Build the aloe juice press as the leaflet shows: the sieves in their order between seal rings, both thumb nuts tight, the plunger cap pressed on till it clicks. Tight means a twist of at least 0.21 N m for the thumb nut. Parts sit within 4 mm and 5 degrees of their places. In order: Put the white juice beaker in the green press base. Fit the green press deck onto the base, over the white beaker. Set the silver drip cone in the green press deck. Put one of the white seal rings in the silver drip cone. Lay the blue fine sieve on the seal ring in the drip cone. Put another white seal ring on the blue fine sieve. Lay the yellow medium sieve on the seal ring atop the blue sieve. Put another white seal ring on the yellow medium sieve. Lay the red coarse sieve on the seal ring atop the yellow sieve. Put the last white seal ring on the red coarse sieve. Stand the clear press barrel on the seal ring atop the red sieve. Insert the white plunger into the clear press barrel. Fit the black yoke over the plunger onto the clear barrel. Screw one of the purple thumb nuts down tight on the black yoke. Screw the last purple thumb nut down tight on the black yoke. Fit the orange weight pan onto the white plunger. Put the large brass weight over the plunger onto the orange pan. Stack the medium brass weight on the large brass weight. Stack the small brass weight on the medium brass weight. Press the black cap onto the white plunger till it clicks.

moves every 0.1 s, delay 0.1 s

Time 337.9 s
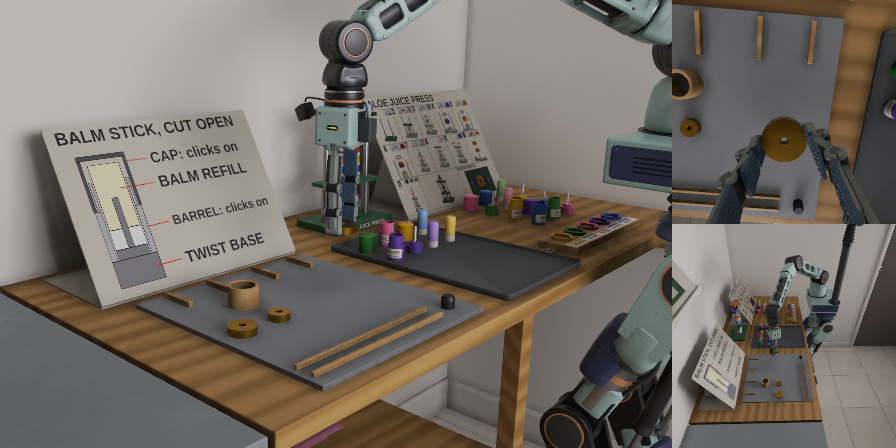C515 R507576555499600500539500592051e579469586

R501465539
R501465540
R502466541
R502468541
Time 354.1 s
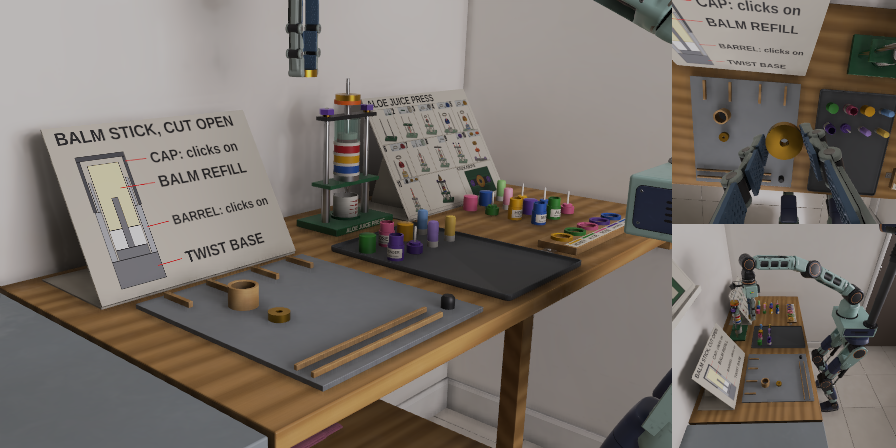C515 R490518579500600500539500592043e570465548

B500497500
B500491500
B500485500
B500480500
B500475500
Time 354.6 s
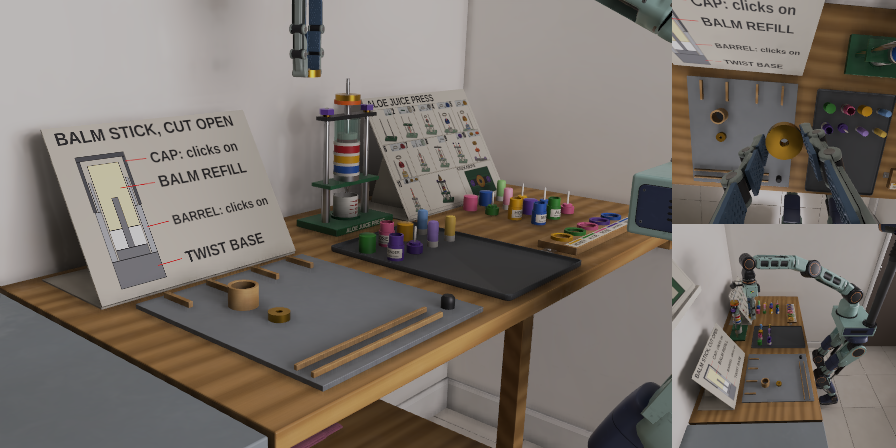C515 R492518582500600500539500592043e572465550

B500472501
B500469501
B500466500
B500465500
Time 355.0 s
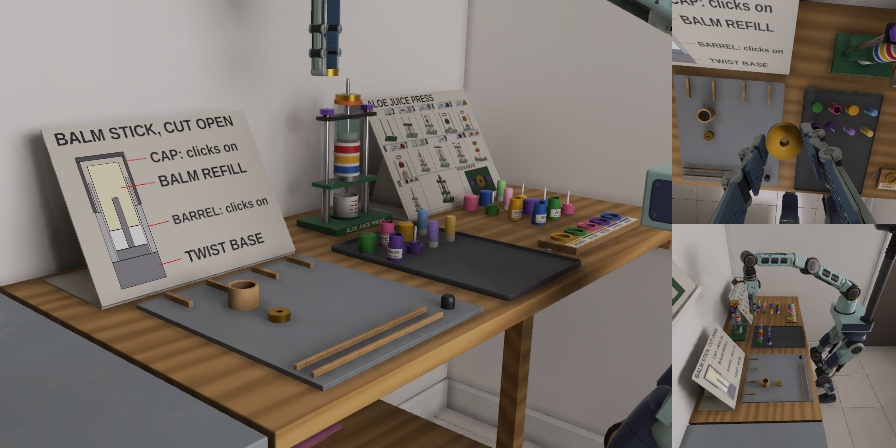C515 R500518590500600500539500592043e581465559

B500465500
B500466501
B500468501
B500472500
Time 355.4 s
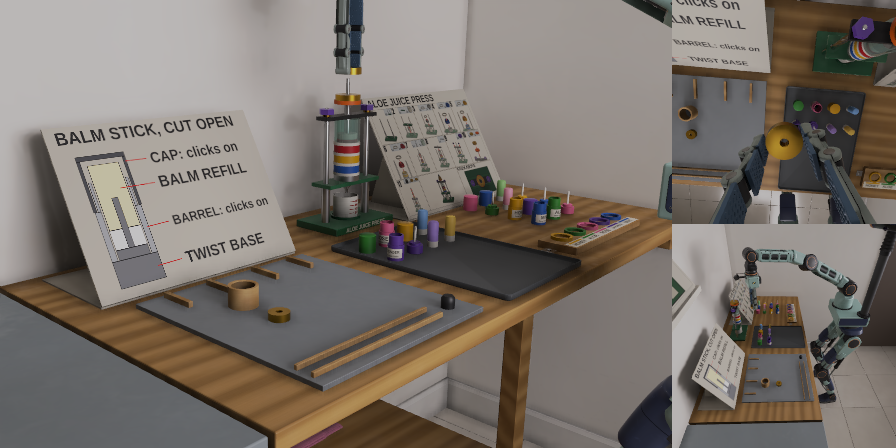C515 R511518602500600500539500592043e591465570

B500476500
B500481500
B500486500
B500491500
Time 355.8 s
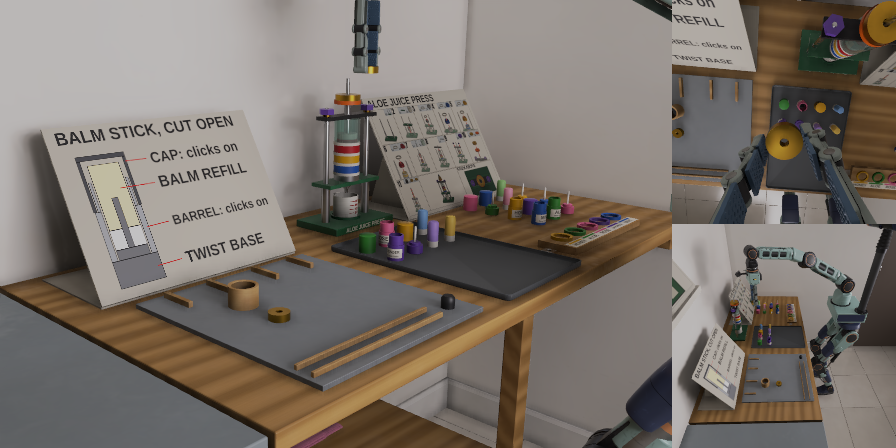C515 R518518610500600500539500592043e599465578

hold
B506495500
B515489500
B525482500
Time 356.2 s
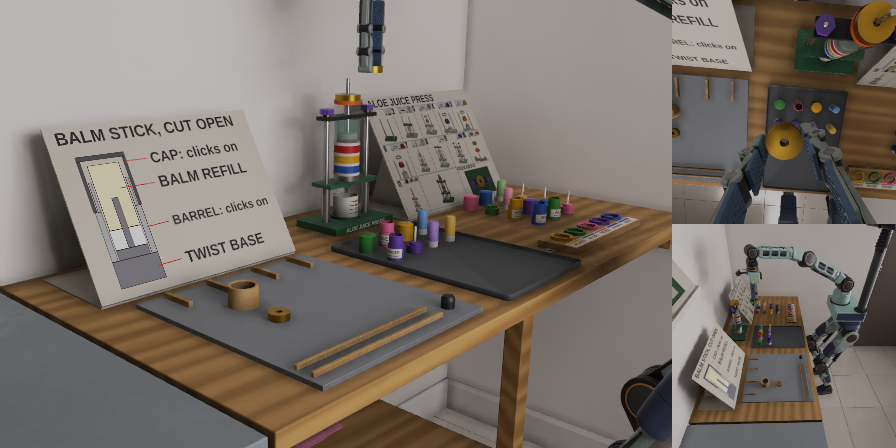C515 R520518612500600500539500592043e600465581

B534475500
B540470499
B544468499
B544468499
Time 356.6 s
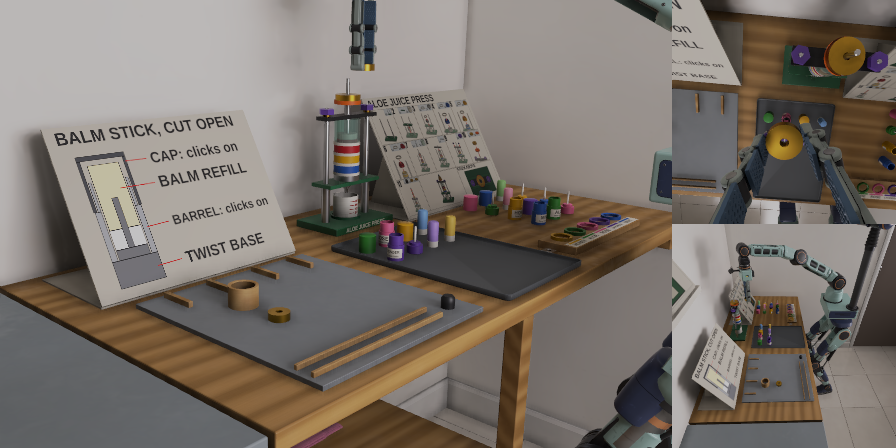C515 R516518629500600500539500592043e597465598

B542469500
B538472500
B532477500
B524483500
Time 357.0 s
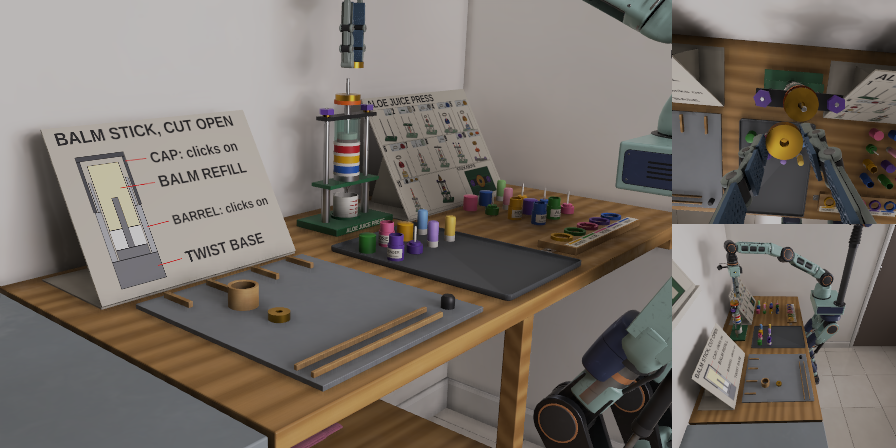C515 R512518653500600500539500592043e592465621

B514490500
hold
hold
hold
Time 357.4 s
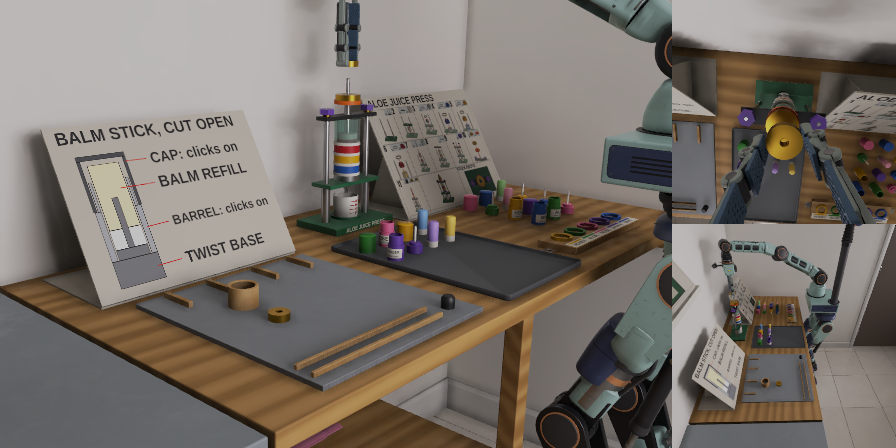C515 R510519661500600500539500592043e590465630

hold
hold
hold
R500504500
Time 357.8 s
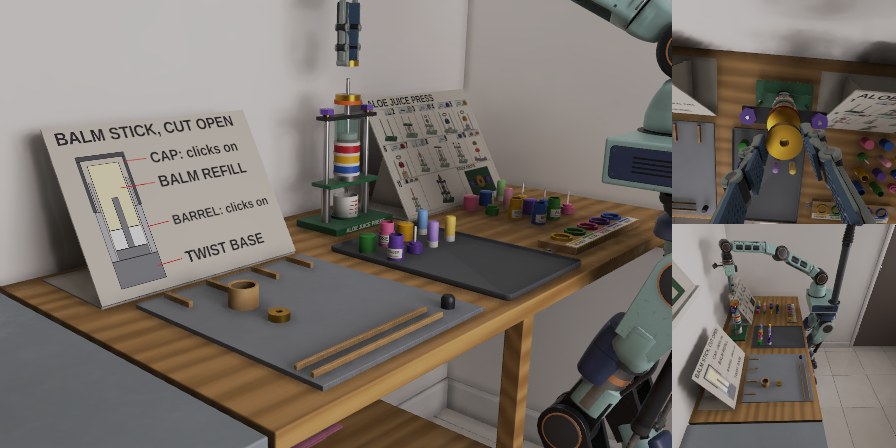C515 R510518661500600500539500592043e591465629

R500508499
R500509499
R500506499
hold
